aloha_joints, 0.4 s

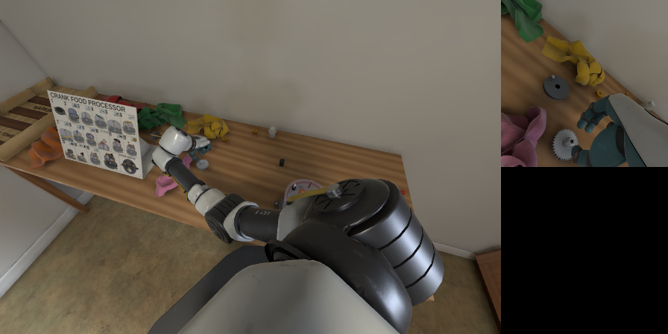R joints 34 -7 61 -39 -79 66, 588 -258 68, 0 0 -100, 49 -87 0, 26, tips 15 27 124, 23 67 125, 6 69 125, -10 41 65, -21 39 58. Torso joints 456. Base. Head -43 53. Camera 47 -54 690, 44 -41 -80, -68 -73 0
[0.596, -0.120, 1.066, -0.682, -1.384, 1.144, 0.27, 0.015, 0.027, 0.124, 0.023, 0.067, 0.125, 0.006, 0.069, 0.125, -0.010, 0.041, 0.065, -0.021, 0.039, 0.058, 0.456, 0.000, 0.000, 0.000, -0.751, 0.918]

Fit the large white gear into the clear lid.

[0.592, -0.117, 1.048, -0.681, -1.364, 1.158, 0.31, 0.015, 0.025, 0.125, 0.023, 0.069, 0.125, 0.006, 0.069, 0.125, -0.010, 0.041, 0.066, -0.021, 0.039, 0.059, 0.456, 0.000, 0.000, 0.000, -0.749, 0.919]
